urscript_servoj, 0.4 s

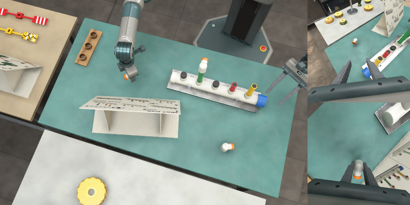R joints 87 30 -81 55 -97 95 -122, 779 -318 66, -1 0 -100, 55 83 0, 33. L joints 61 60 -34 127 -108 92 35, 604 315 211, 58 -20 -79, -33 -94 0, 59. Torso joints 624. Base. Camera 1235 140 1476, -26 -20 -94, -51 86 -4
servoj([1.5167, 0.5265, -1.4067, 0.9575, -1.6843, 1.6564, -2.1310]) # right
rq_move(190) # right
servoj([1.0692, 1.0412, -0.5953, 2.2102, -1.8902, 1.6111, 0.6032]) # left
rq_move(137) # left
set_torso([0.624])
set_base([0.000, 0.000, 0.0000])

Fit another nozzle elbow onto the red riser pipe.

servoj([1.6017, 0.3584, -1.3888, 0.8864, -1.6774, 1.7340, -1.5928]) # right
rq_move(210) # right
servoj([1.0687, 1.0420, -0.5946, 2.2106, -1.8891, 1.6101, 0.6030]) # left
set_base([0.000, 0.000, -0.0001])
